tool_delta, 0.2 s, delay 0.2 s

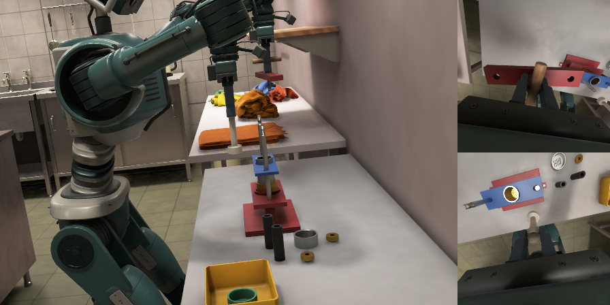R -16 193 1283, 0 100 -1, 0 -1 -100, 22. L 103 127 1630, -1 100 1, 0 1 -100, 22. Base. Camera 496, -2 22 97, 99 11 0

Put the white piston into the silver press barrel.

R564456509501500500478 L500500498500500500478 B500500500
